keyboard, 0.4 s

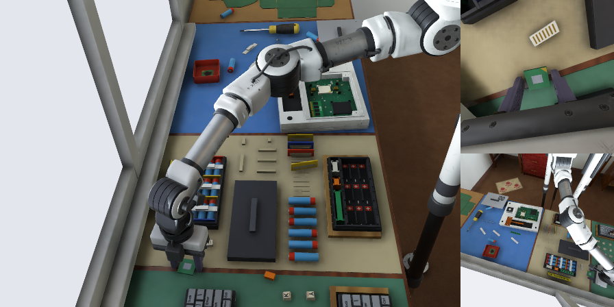R -167 907 597, 0 100 1, 97 0 -23, 47. Base. Camera 1679, -5 69 72, 100 8 0

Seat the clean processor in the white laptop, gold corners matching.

> x40
